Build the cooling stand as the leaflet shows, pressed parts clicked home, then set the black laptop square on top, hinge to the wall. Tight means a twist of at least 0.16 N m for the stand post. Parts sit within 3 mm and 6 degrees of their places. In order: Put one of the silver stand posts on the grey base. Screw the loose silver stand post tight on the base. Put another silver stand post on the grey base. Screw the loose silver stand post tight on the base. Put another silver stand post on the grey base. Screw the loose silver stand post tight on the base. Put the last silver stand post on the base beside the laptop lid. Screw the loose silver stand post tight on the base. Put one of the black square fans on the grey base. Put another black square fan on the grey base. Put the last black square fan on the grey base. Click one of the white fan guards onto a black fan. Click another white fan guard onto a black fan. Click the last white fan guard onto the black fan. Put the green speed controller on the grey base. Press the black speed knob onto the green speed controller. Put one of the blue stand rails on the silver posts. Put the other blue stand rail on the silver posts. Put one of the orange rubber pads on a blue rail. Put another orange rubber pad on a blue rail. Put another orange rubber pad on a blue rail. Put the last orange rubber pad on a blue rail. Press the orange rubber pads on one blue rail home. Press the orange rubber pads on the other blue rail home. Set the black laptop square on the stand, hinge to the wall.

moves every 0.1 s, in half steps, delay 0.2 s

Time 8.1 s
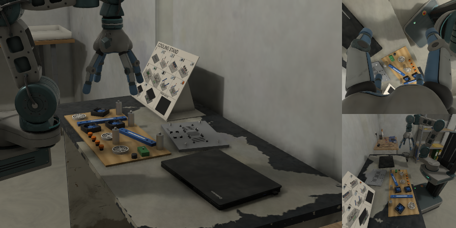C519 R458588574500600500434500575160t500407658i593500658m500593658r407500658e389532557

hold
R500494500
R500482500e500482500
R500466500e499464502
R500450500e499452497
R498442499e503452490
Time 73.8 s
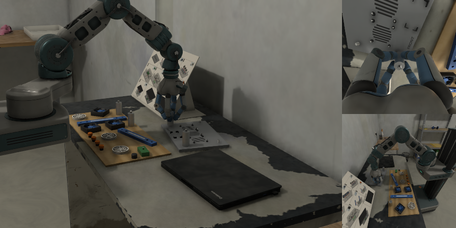C519 R499650682500600500409500542020t500482657i519500658m500521657r481500657e448540658

R499500502500606500500
R499500502500606500500
R501500503500606500500
R501500503501608498500
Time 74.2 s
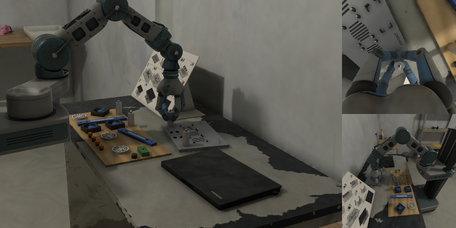C519 R499650682500600499464501593020t500482657i519500658m500521657r480500657e447541658

R501500503501608498500
R501500503501606498500
R503500503501606498500e493510502
R503500503501608498500
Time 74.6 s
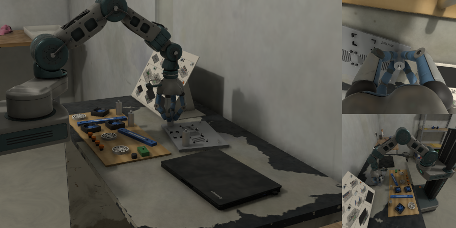C519 R499650682500600499540501592020t500482657i519500657m500521657r480500657e446542658

R503500503503608499500
R503500503503608499500
R504500501501606498500
R504500501500606500500e494512500
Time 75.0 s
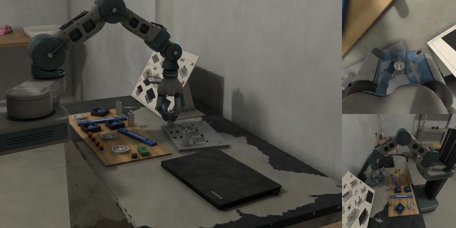C519 R499650682500600500593500538020t500482657i519500657m500521657r480500657e445543658

R504500501500608500500
R504500501501608498500
R504500499499608497500
R503500499499608497500
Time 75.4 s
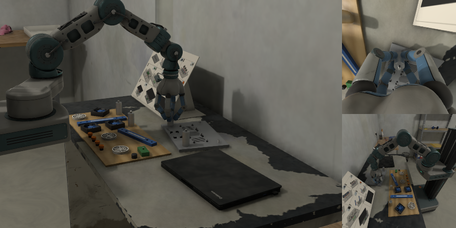C519 R499650682499600500593501463020t500482657i519500657m500521657r480500657e444545658

R503500499501608498500
R503500499501608498500
R503500499500608500500e496508499
R503500499500608500500
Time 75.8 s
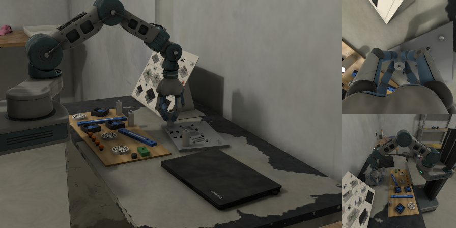C519 R499650683500600500540500408020t500482657i519500657m500521657r480500657e444545658

R501500498500606500500
R501500498498606499500
R501500498498608499500
R501500498500600500500e494506498
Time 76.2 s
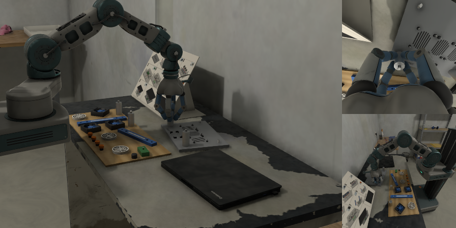C519 R499650683500600500465500406020t500482657i519500657m500521657r480500657e443546658

R499500497500564500500
R498500499500526500500
hold
hold
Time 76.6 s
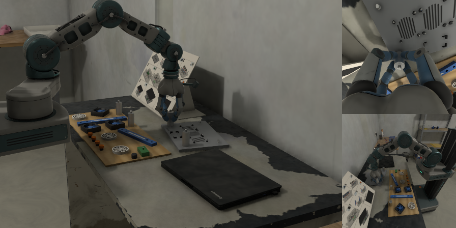C519 R499650682500600500419500441020t500482657i519500657m500521657r480500657e443547658

R498500499499492502500t500508497i485500493m500486494r514500494
R498500499499480502500t500503499i495500498m500495498r505500498
R498500499500448500500t500499500i501500500m500501500r499500500
R498500499500414500500t500497500i503500500m500503500r497500500
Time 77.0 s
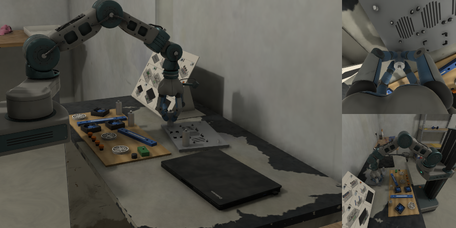C519 R499650682500600500421500439020t500482657i519500658m500521657r480500657e443547658

R500502500500396500500t500495500i505500500m500505500r495500500
R500502500500392500500t500493499i507500499m500507500r493500500e502498501
R501498498500392500500i505500499m500503500r495500500
R500498500500392500500i503500500r498500500
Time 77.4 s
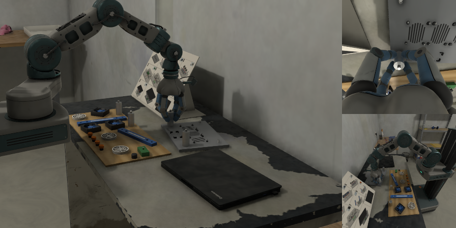C519 R499650682500600500470500404028t500477658i523500658m500525657r476500657e444546658

R502498501500392500500t500499500e504498501
R500500500499392502500
R500500500499392502500
R500500500500392500500i499500500
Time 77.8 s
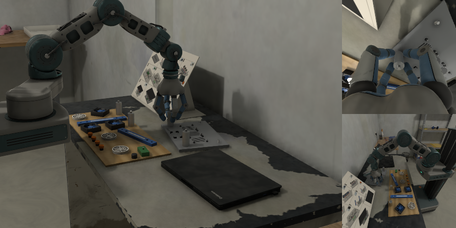C519 R499650682500600500546500411035t500473657i528500658m500527657r473500657e444545658

R500500500500392500500e499500502
R500498500500392500500
R500500500499392502500
R503502499499392502500
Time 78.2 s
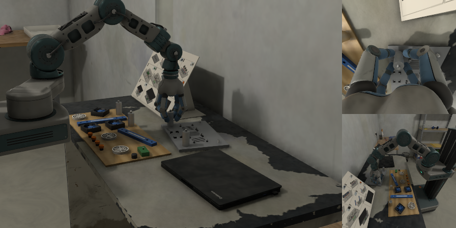C519 R499650682500600499595500470035t500473657i527500658m500527657r473500657e444544658

R500500500502392501500
R498498499502392501500
R500498500500392500500e500498500
R502500501500392500500
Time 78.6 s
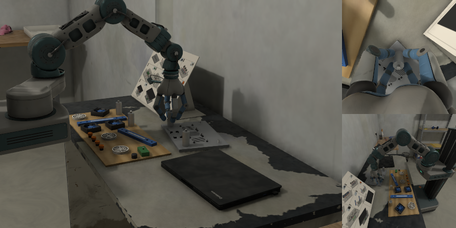C519 R499650682500600500589500546035t500473657i527500658m500527657r473500657e446542658

R500500500500394500500
R500500500500394500500
R500500500498392499500
R500498500498392499500
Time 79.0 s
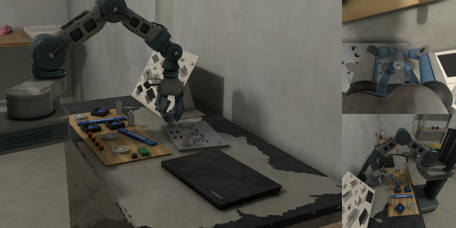C519 R499650682500600500532500595035t500473657i527500658m500527657r473500657e447542658

R500498500500392500500e500500500
R501500498499392502500
R497500501499392502500
R500500500500392500500
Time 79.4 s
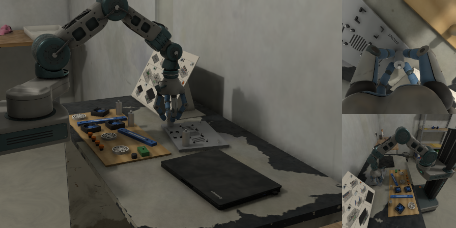C519 R499650682500600500456500590035t500473657i527500658m500527657r473500657e447541658

R500500500500392500500
R500498500500392500500
R500498500500392500500
R501500498500400500500e503498499
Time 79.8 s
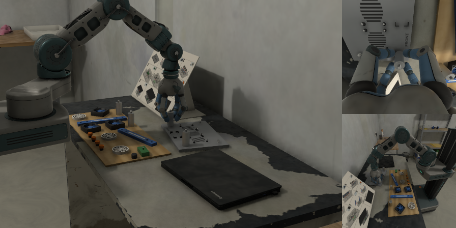C519 R499650682500600499405500532035t500473657i527500658m500527657r473500657e449539658

R500500500500436500500
R499500502
hold
hold
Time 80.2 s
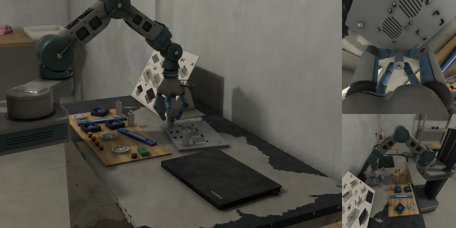C519 R499650682500600499403500475035t500473657i527500658m500527657r473500657e449539657

R500500500500506500500t500511500i489500500m500489500r512500500
R500500500500518500500
R500500500500552500500t500504500i497500499m500497500r503500499
R500500500500586500500t500502498i493500496m500494497r505500497
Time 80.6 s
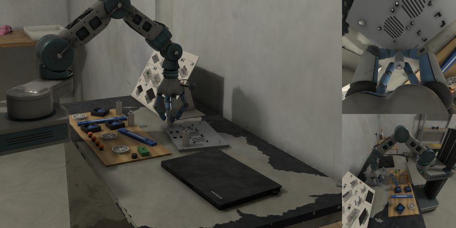C519 R499650682500600499402500478026t500478657i522500658m500523657r478500658e449539657

R500502500500606500500t500506495i486500492m500487492r512500492
R500500500500610500500t500510494i481500490m500482490r517500491
R500498500500608500500i482500491e491508501
R500498500500608500500m500484492
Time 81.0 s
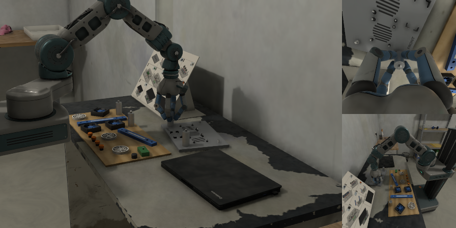C519 R499650682500600500408500539021t500480656i520500657m500520657r481500656e449540658

R500498500501610498500t500508496
R500498500501610498500
R500498500500608500500
R500498500500608500500e493510502
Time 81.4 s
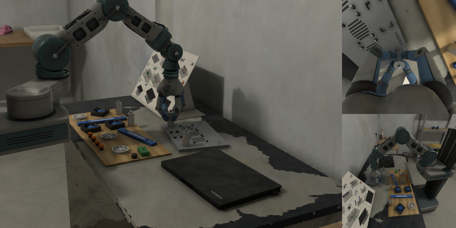C519 R499650682500600500463500593020t500481656i520500657m500520657r481500656e447541658

R500498500500608500500
R499498502500610500500
R501498503500610500500
R501498503500608500500
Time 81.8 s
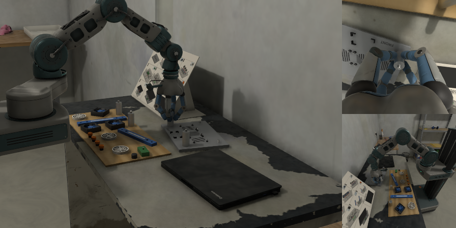C519 R499650682500600500539500592020t500481656i520500657m500520657r481500656e446542658

R501498503500608500500
R502498501500608500500e492508499
R502498501499608497500
R501498503499610497500
